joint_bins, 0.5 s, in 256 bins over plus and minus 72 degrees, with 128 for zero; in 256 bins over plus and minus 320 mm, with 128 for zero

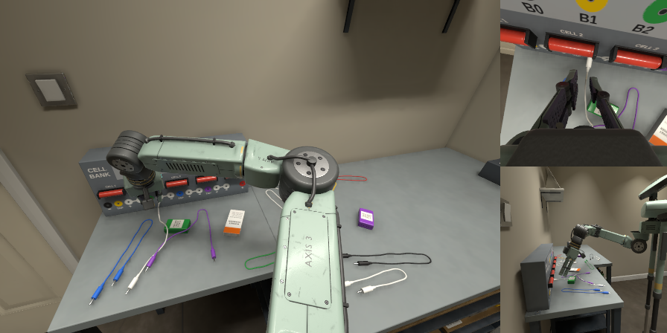R joints 4 108 -85 102 84 -77 60, 636 444 94, 35 30 -89, 66 -76 1, 21. Torso joints 566. Base. Camera 242 24 517, 82 23 -53, 27 -96 0

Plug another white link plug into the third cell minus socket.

133 118 147 125 161 115 32 44 129 128 128 128
